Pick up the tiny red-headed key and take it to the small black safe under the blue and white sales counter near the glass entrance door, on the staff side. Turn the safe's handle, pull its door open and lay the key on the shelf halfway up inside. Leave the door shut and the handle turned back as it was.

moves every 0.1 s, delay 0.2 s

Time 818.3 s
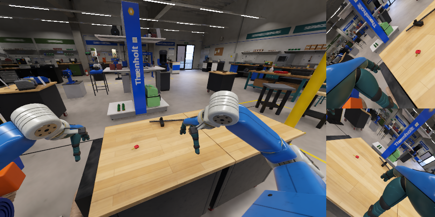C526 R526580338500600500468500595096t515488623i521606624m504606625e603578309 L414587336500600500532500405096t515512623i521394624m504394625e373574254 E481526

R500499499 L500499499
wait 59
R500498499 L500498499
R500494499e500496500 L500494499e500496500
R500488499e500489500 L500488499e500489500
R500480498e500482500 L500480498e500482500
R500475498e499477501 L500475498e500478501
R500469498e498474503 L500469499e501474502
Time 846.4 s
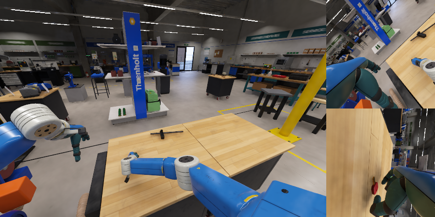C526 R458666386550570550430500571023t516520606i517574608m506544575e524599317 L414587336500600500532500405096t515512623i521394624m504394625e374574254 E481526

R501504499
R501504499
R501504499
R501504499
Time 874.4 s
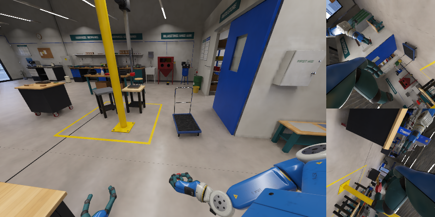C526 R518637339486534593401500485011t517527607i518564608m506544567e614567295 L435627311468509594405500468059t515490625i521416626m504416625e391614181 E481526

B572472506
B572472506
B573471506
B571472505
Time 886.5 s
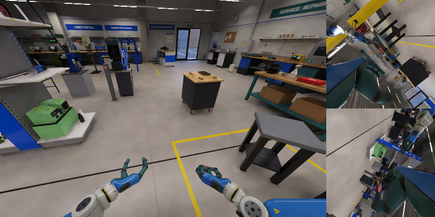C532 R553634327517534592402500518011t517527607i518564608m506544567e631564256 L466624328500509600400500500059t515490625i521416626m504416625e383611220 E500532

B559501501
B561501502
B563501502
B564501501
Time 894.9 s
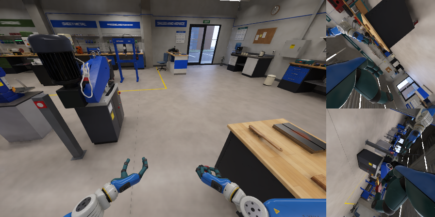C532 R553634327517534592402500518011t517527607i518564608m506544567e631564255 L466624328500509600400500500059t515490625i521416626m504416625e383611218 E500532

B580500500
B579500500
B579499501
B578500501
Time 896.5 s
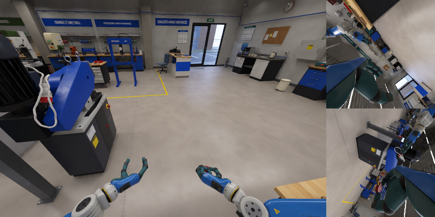C532 R553634327517534592402500518011t517527607i518564608m506544567e631564259 L466624328500509600400500500059t515490625i521416626m504416625e383611222 E500532

B560500500
B558500500
B555499501
B551500501
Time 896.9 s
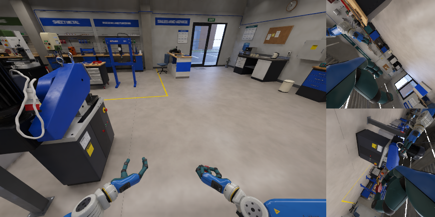C532 R553634327517534592402500518011t517527607i518564608m506544567e631564256 L466624328500509600400500500059t515490625i521416626m504416625e383611219 E500532

B549500500
B546500500
B544500500
B541500500
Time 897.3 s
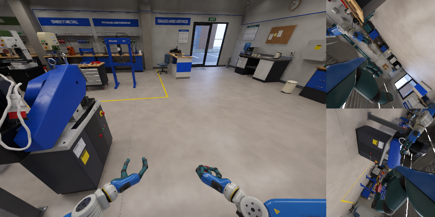C532 R553635327517534592402499518011t517527607i518564608m506544567e631564258 L466624328500509600400500500059t515490625i521416626m504416625e383611222 E500532

B537500500
B533500500
B530500500
B527500501
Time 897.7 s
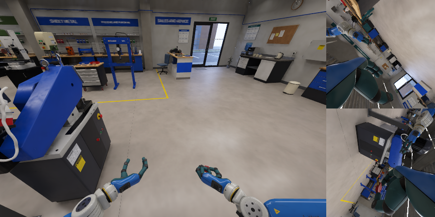C532 R553635327517534592402500518011t517527607i518564608m506544567e631564256 L466624328500509600400500500059t515490625i521416626m504416625e383611220 E500532

B524500501
B521500500
B517500500
B513500500
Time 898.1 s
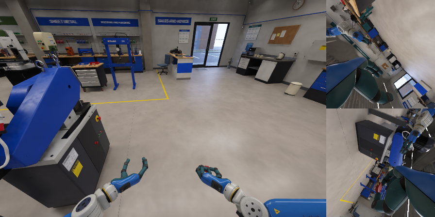C532 R553634327517534592402500518011t517527607i518564608m506544567e631564257 L466624328500509600400500500059t515490625i521416626m504416625e383611221 E500532

B510500500
B506500500
hold
B502500500
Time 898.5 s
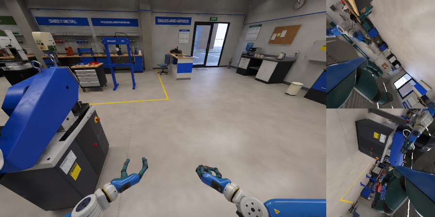C532 R553634327517534592402500518011t517527607i518564608m506544567e631564258 L466624328500509600400500500059t515490625i521416626m504416625e383611222 E500532

B505500500
B508499500
B512499500
B516500500
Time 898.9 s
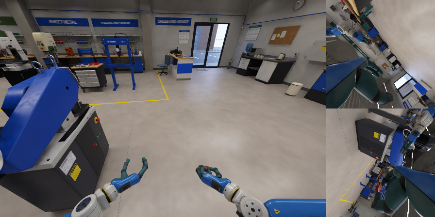C532 R553634328517534593402500518011t517527607i518564608m506544567e631564259 L466624328500509600400500500059t515490625i521416626m504416625e383611223 E500532

B520500500
B523500501
B527500501
B530500500
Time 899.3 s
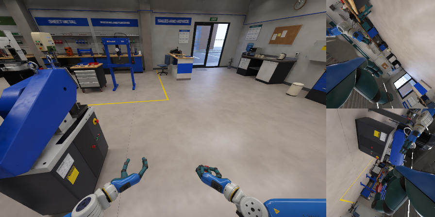C532 R553634328517534592402500518011t517527607i518564608m506544567e631564258 L466624328500509600400500500059t515490625i521416626m504416625e383611221 E500532

B534500500
B537500501
B541500501
B544500501
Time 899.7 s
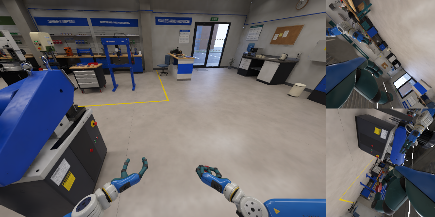C532 R553634328517534593402499518011t517527607i518564608m506544567e631564257 L466624328500509600400500500059t515490625i521416626m504416625e383611221 E500532

B547500501
B549499501
B553499501
B556500501
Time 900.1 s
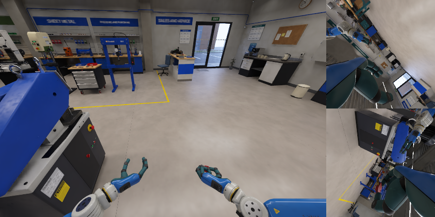C532 R553634328517534593402500518011t517527607i518564608m506544567e631564259 L466624328500509600400500500059t515490625i521416626m504416625e383611223 E500532

B558500501
B560500501
B563500501
B565500501
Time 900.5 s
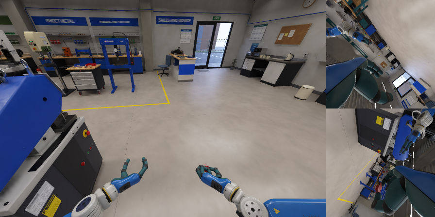C532 R553634327517534592402500518011t517527607i518564608m506544567e631564256 L466624328500509600400500500059t515490625i521416626m504416625e383611219 E500532

B567499501
B569499501
B570500501
B572500501
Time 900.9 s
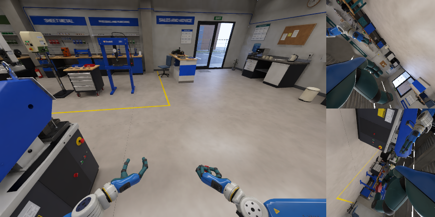C532 R553634327517534592402500518011t517527607i518564608m506544567e631564255 L466624328500509600400500500059t515490625i521416626m504416625e383611219 E500532

B573500502
B575500502
B576500501
B577499501
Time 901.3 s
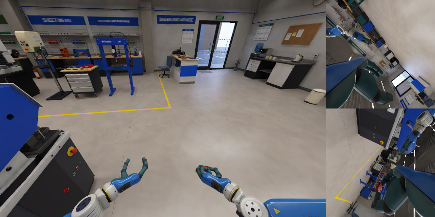C532 R553634328517534593402500518011t517527607i518564608m506544567e631564255 L466624328500509600400500500059t515490625i521416626m504416625e383611219 E500532

B578499502
B579500502
B578500501
B579500501
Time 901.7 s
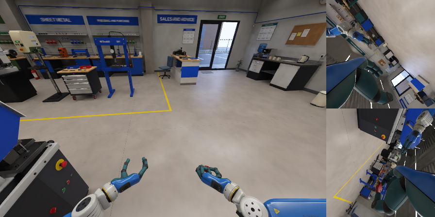C532 R553634327517534592402500518011t517527607i518564608m506544567e631564255 L466624328500509600400500500059t515490625i521416626m504416625e383611218 E500532

B579499501
B580500502
B579500502
B578500501
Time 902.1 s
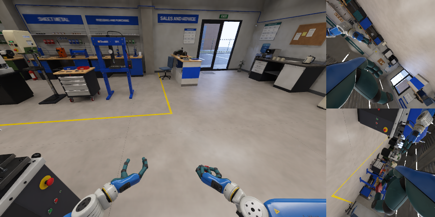C532 R553634327517534593402500518011t517527607i518564608m506544567e631564255 L466624328500509600400500500059t515490625i521416626m504416625e383611218 E500532

B578499501
B577499501
B575500502
B575500502
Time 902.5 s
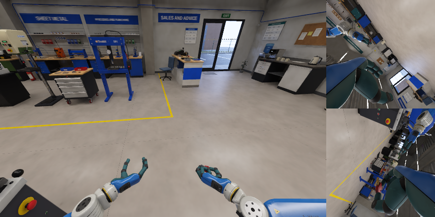C532 R553634327517534592402500518011t517527607i518564608m506544567e631564259 L466624328500509600400500500059t515490625i521416626m504416625e383611222 E500532

B572500501
B573499501
B570500501
B568500501
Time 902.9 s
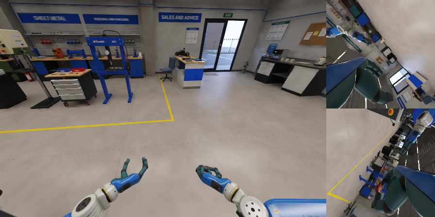C532 R553634327517534592402500518011t517527607i518564608m506544567e631564255 L466624328500509600400500500059t515490625i521416626m504416625e383611218 E500532

B565500501
B564499501
B562499501
B559500501
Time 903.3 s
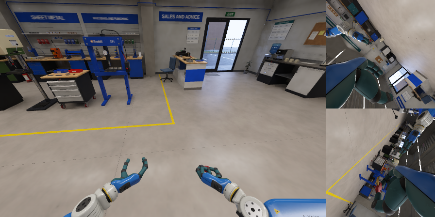C532 R553634327517534592402500518011t517527607i518564608m506544567e631564255 L466624328500509600400500500059t515490625i521416626m504416625e383611219 E500532

B556500501
B553500501
B551500501
B548500501
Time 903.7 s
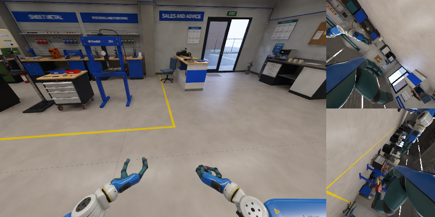C532 R553635327517534592402500518011t517527607i518564608m506544567e631564255 L466624328500509600400500500059t515490625i521416626m504416625e383611219 E500532

B545499501
B543499501
B539500501
B535500501
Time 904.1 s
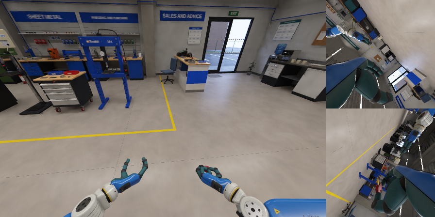C532 R553634327517534592402500518011t517527607i518564608m506544567e631564256 L466624328500509600400500500059t515490625i521416626m504416625e383611220 E500532

B532500500
B529500500
B525500501
B521500501
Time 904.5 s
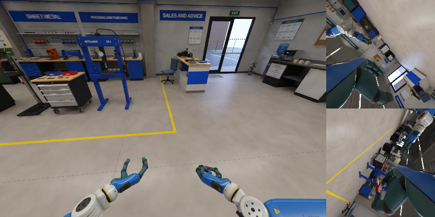C532 R553634327517534592402500518011t517527607i518564608m506544567e631564257 L466624328500509600400500500059t515490625i521416626m504416625e383611220 E500532

B518500500
B514500500
B510500500
B506500500
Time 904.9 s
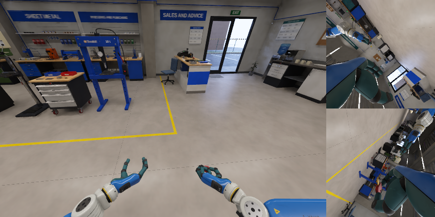C532 R553634327517534592402500518011t517527607i518564608m506544567e631564258 L466624328500509600400500500059t515490625i521416626m504416625e383611222 E500532

hold
B502500500
B505500500
B509500500
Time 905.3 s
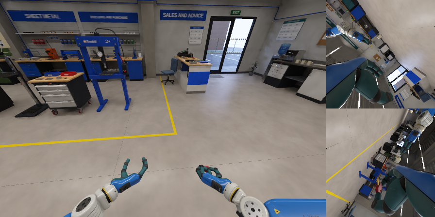C532 R553634327517534592402500518011t517527607i518564608m506544567e631564258 L466624328500509600400500500059t515490625i521416626m504416625e383611222 E500532

B514500501
B518500501
B522500501
B525500501
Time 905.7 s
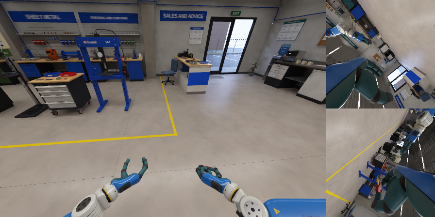C532 R553634328517534593402499518011t517527607i518564608m506544567e631564258 L466624328500509600400500500059t515490625i521416626m504416625e383611222 E500532

B530500501
B534500501
B537500501
B540500501
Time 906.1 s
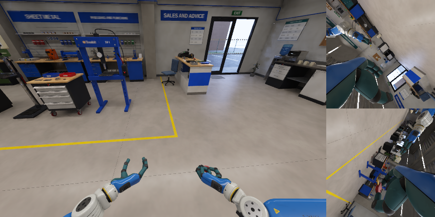C532 R553634328517534593402499518011t517527607i518564608m506544567e631564258 L466624328500509600400500500059t515490625i521416626m504416625e383611221 E500532

B545501501
B548501501
B551500501
B553500502
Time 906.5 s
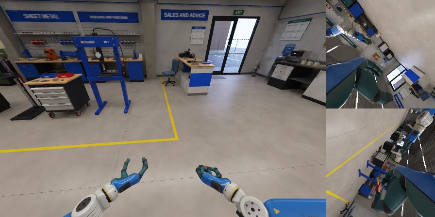C532 R553634328517534593402499518011t517527607i518564608m506544567e631564257 L466624328500509600400500500059t515490625i521416626m504416625e383611220 E500532

B557500502
B561500502
B562500502
B565501502
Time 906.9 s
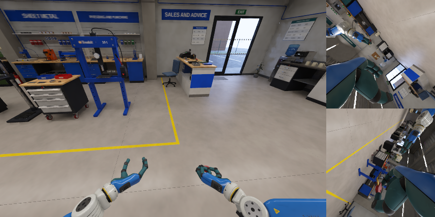C532 R553634328517534593402500518011t517527607i518564608m506544567e631564256 L466624328500509600400500500059t515490625i521416626m504416625e383611220 E500532

B567501502
B569501502
B571500502
B572500502
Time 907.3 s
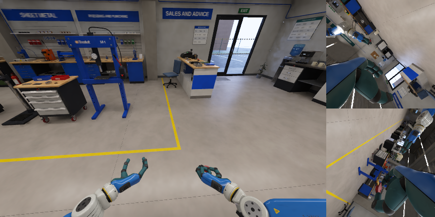C532 R553634328517534592402499518011t517527607i518564608m506544567e631564255 L466624328500509600400500500059t515490625i521416626m504416625e383611219 E500532

B574500502
B576501502
B578501503
B578501503
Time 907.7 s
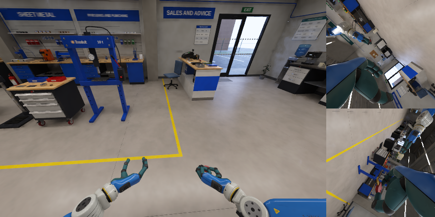C532 R553634327517534592402500518011t517527607i518564608m506544567e631564259 L466624328500509600400500500059t515490625i521416626m504416625e383611222 E500532

B577500502
B579500502
B578500502
B579501503
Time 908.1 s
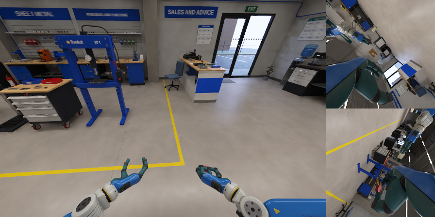C532 R553634327517534592402500518011t517527607i518564608m506544567e631564255 L466624328500509600400500500059t515490625i521416626m504416625e383611218 E500532

B579501503
B578501502
B577500502
B577500502
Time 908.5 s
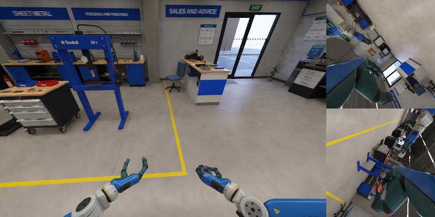C532 R553635327517534592402499518011t517527607i518564608m506544567e631564254 L466624328500509600400500500059t515490625i521416626m504416625e383611218 E500532

B575500502
B574501502
B573501502
B570501502
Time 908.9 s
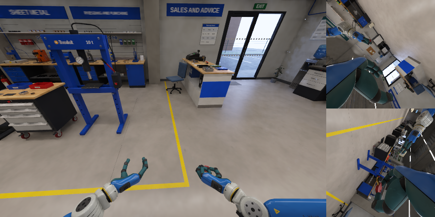C532 R553634327517534592402500518011t517527607i518564608m506544567e631564255 L466624328500509600400500500059t515490625i521416626m504416625e383611218 E500532

B569500503
B566500502
B564500502
B562501502
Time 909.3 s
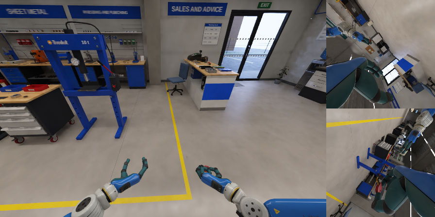C532 R553634327517534592402500518011t517527607i518564608m506544567e631564255 L466624328500509600400500500059t515490625i521416626m504416625e383611218 E500532

B558501502
B556500502
B552500501
B550500501
